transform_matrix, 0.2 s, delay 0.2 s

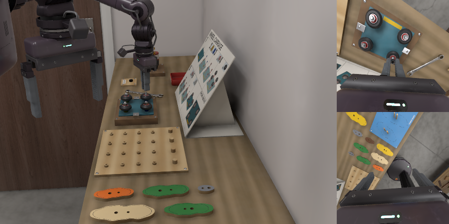R 373 -260 312, 0 0 -100, -74 -68 0, 110. L 433 469 81, 0 0 -100, -48 88 0, 12. Base. Camera 589 -913 571, -5 92 -39, 100 4 -2
right matrix: 0.677 -0.736 -0.002 0.373 -0.736 -0.677 -0.005 -0.260 0.002 0.004 -1.000 0.312; gripper: 0.110
left matrix: -0.880 -0.475 -0.002 0.433 -0.475 0.880 0.000 0.469 0.002 0.001 -1.000 0.081; gripper: 0.012
base: 0.000 0.000 0.000

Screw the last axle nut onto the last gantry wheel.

right matrix: 0.677 -0.736 -0.002 0.373 -0.736 -0.677 -0.004 -0.260 0.002 0.004 -1.000 0.312
left matrix: -0.880 -0.475 -0.002 0.432 -0.475 0.880 0.000 0.469 0.002 0.001 -1.000 0.072; gripper: 0.008
